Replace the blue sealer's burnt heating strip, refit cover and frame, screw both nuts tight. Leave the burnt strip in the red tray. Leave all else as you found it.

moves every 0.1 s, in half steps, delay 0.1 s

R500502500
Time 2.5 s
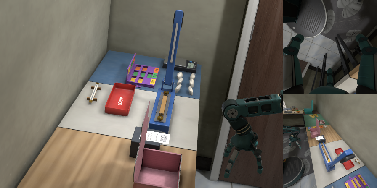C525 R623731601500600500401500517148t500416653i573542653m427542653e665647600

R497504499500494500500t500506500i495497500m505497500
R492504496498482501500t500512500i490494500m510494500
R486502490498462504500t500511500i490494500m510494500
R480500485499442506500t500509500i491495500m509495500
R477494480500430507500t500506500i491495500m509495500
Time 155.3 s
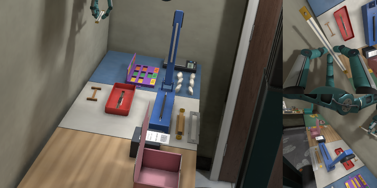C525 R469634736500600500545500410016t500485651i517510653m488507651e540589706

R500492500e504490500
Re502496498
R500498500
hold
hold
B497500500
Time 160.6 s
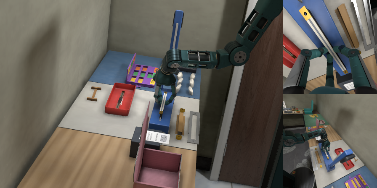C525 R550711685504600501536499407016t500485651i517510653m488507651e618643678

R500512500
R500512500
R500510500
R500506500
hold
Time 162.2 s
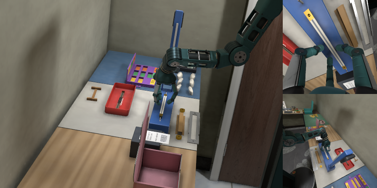C525 R550708685504600500536499407039t500472652i524514653m475514652e620644679

R558492490500500506500
R578512487500500506500
R580540487502498504500
R568560488502496502500
R542568492
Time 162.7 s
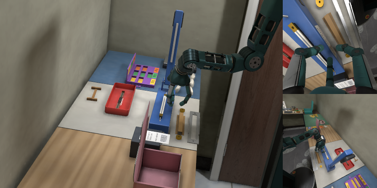C525 R568712682499600501537501407039t500472652i524514653m475514652e640649681

R520564496498498498500
R506546500
R500526500
hold
hold
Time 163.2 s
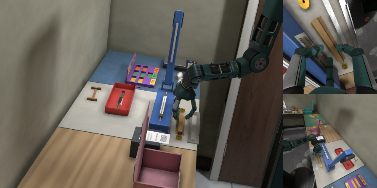C525 R572724681500600500538500407039t500472652i524514653m475514652e640649681

hold
hold
hold
R500508500
R500516502500498500500
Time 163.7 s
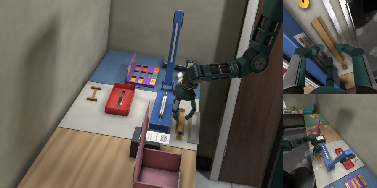C525 R572725681500600500538500408039t500472652i524514653m475514652e640649681

R500524502
R500530500
R500526500
R500516500
hold
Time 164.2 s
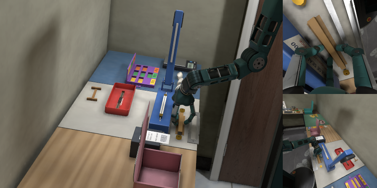C525 R572731682500600500539500408039t500472652i524514653m475514652e638649680

R500502500
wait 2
Rt500503500i497499500m502499500
Rt500508500i493496500m507496500
Rt500511500i490494500m510494500
Rt500503500i498499500m502499500
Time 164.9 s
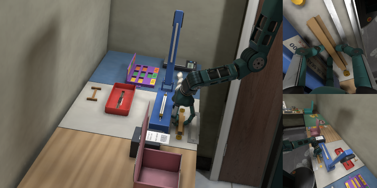C525 R572731682500600500539500408031t500477652i521512653m479512652e638649680

Rt500503498i495497497m504498498
Rt500504498i493496496m505497497
R500498500t500506498i491495496m506497497
R500492500m505497498
R500482500
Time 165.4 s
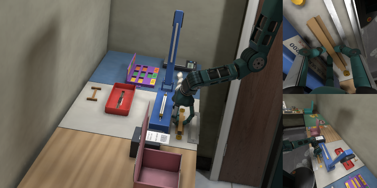C525 R572731682500600500539500408023t500481652i519511652m483510651e638649681

R500464500t500503499i492495497
R500446500i492495497
R490426502500502502500i492495497
R472412506498504502500
R442418510500504500500
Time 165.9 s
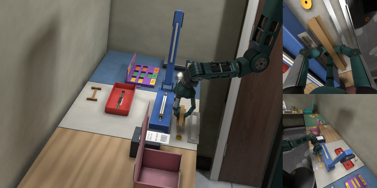C525 R570716682499600500538500407023t500481652i519511653m483510651e640649681

R418436513
R414468513m503499499
R426496509500500498500
R456510506
R484512504m504499499
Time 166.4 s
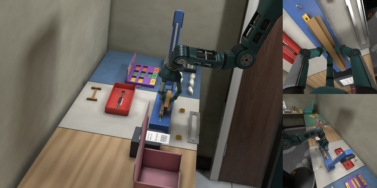C525 R551706685500600500537500407023t500481652i519511653m483510651e622645679

R498508502m504499499
Ri492495496m504500499
Rm504500499
Ri492495496m504500498
Rm504500499
